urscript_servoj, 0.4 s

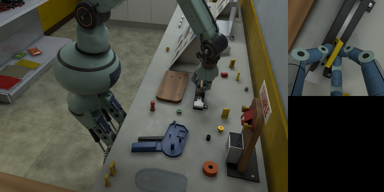R joints 13 40 95 25 47 -33, 491 -49 59, -5 31 -95, 100 2 -5, 2, tips 0 -14 146, 6 5 145, -5 4 146. Torso joints 280. Base. Camera 463 -983 704, -20 76 -62, 97 25 0
servoj([0.2342, 0.7057, 1.6561, 0.4450, 0.8270, -0.5763])
rq_move(251)
set_thumb([0.000, -0.014, 0.146])
set_index([0.006, 0.005, 0.145])
set_middle([-0.005, 0.004, 0.146])
set_torso([0.280])
set_base([0.000, 0.000, 0.0000])

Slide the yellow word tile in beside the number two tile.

servoj([0.1305, 0.6843, 1.6997, 0.4692, 0.7757, -0.5014])
rq_move(228)
set_thumb([0.000, 0.007, 0.134])
set_index([-0.016, -0.010, 0.128])
set_middle([0.019, -0.011, 0.126])
set_base([0.000, 0.000, 0.0002])
